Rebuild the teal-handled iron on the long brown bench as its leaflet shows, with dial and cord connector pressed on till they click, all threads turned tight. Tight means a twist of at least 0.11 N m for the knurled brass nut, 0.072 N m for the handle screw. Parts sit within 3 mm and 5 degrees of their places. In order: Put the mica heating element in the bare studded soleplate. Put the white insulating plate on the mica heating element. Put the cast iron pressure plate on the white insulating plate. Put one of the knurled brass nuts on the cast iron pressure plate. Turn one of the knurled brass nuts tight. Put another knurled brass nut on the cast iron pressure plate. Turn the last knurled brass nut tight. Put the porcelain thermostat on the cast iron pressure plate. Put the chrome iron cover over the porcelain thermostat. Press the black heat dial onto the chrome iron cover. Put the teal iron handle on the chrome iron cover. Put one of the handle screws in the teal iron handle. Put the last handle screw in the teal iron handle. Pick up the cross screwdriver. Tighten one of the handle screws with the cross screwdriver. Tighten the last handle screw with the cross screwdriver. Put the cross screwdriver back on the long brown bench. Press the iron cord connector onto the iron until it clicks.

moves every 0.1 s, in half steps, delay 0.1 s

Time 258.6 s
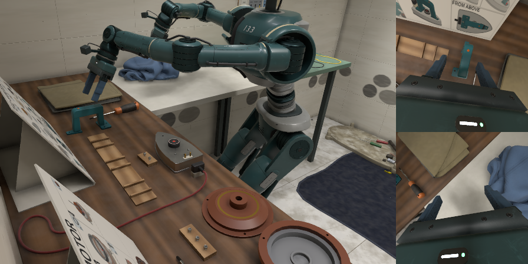C528 R443594607451587495490500599100e509555674 L409605508461587470440501580070e492559480

hold
hold
hold
hold
hold
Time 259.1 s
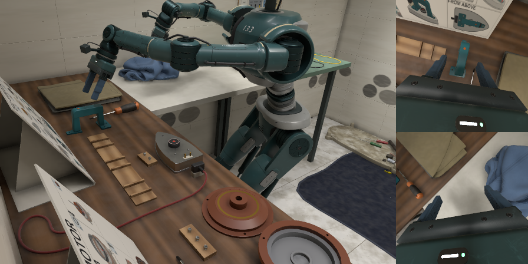C528 R444593608451587495490500600100e509555674 L409605509460587470441501581070e491559480

hold
hold
L502500500
L502498500500500502500
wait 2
L500500500
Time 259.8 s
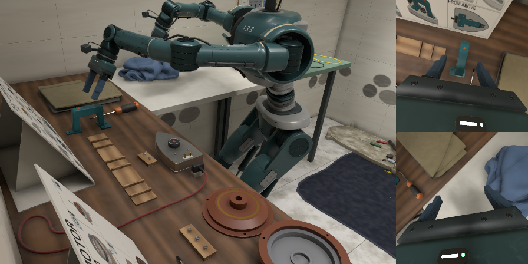C528 R443593608451587495490500600100e509555675 L409605509460586470441500581070e491558480

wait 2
L498506498500500500480
L493514497
L489524496
L487532494500502500500
L487536494
L489538494
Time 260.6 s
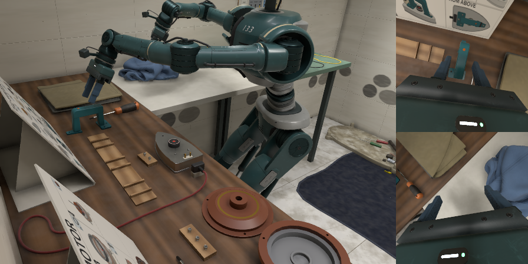C528 R443593608451587495490500600100e509555675 L407610508460587471441500581050e491561481

L493536497
L498530498
L500524500
L500522500
L500516500
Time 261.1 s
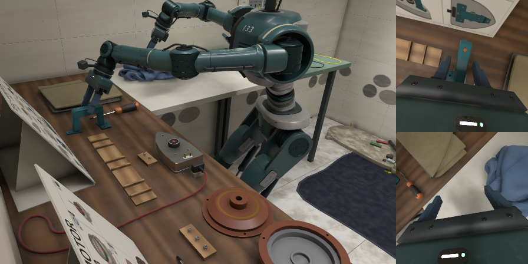C528 R443593608451587495490500600100e509555675 L405618507459587471441500581050e491565483

L500510500
hold
L500502500
L500500498500500500460
hold
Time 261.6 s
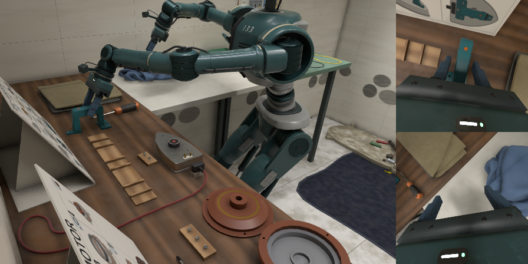C528 R443593608451587495490500600100e509555675 L405621507459587471441500581050e491567483

L500500500
hold
hold
hold
hold
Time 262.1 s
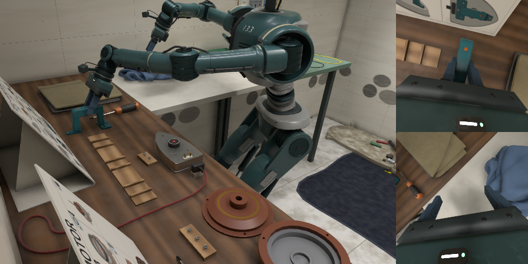C528 R443593608451587495490500600100e509555675 L405621507459586471441500581026e491567483

hold
L500492500
L502482500500502500500
L507464496500506500500
L517450495500510500500
L531436490500516500500
L542434486502522500500
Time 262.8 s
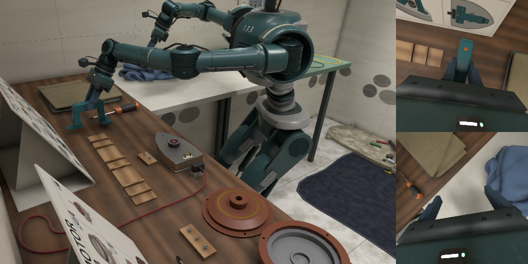C528 R443593608451587495490500600100e509555675 L407616507458586472444500583026e492563478

L551444482502528500500
L561460478500532500500
L567478477500534498500
L569490476500536498500
L569498478500538500500
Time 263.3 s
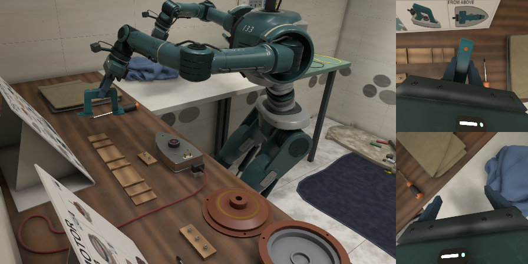C528 R443593608451587495490500600100e509555675 L422601501452586485469500595026e501557455

L571502478500538500500
L571500476500538498500
L571500476502538498500
L573502477502538498500
L573502477500536500500
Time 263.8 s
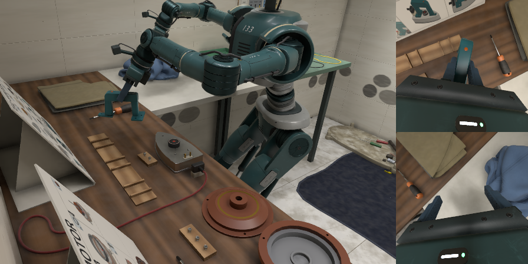C528 R443593608451587495490500600100e509555675 L441601495450586502504500600026e517559435

L571500478500536500500
L573500476500538498500
L575500475500538498500
L573500477502538500500
L573502477502538500500
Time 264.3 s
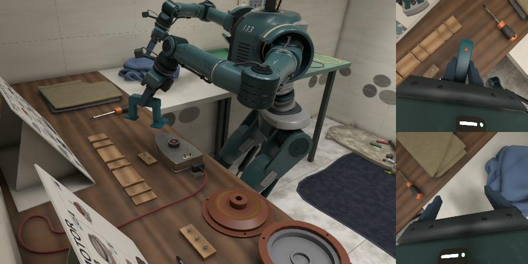C528 R443593608451587495490500600100e509555675 L461601488453587519538500593026e537560423

L575500475500538500500
L573500476500538500500
L571502476500536498500
L569504478500534498500
L563506479500532500500
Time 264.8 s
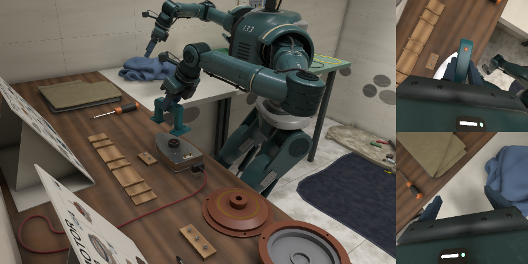C528 R443593608451587495490500600100e509555675 L479601482461586533565500576026e561561417

L552508484500528500500
L540506486500520498500
L525504491500512498500
L513502495
hold
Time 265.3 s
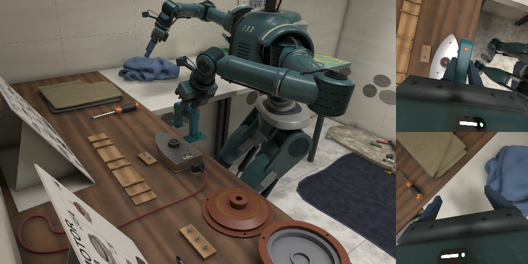C528 R443593608451587495490500600100e509555675 L494603478471587541582500558026e574560417

L502500500
hold
hold
L495502495
L488504490
L478506484
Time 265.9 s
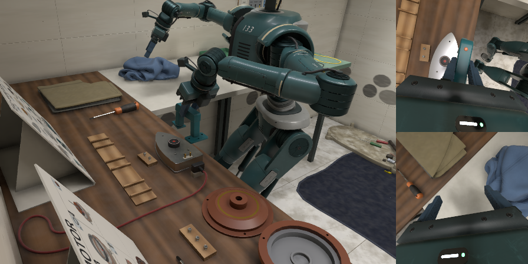C528 R443593608451587495490500600100e509555675 L494603477471587541582500557026e575560417

L469508480
L467512476
L469516478500502500500
L477516484
L486514489
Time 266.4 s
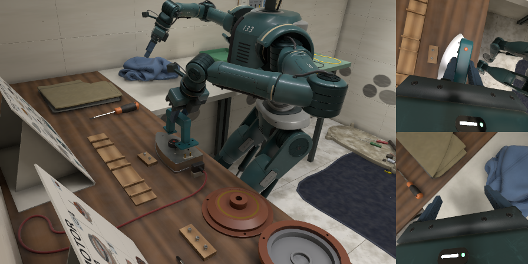C528 R443593608451587495490500600100e509555675 L487606472472587541582500557026e570561416

L493510493
L498506498
hold
hold
L500500500
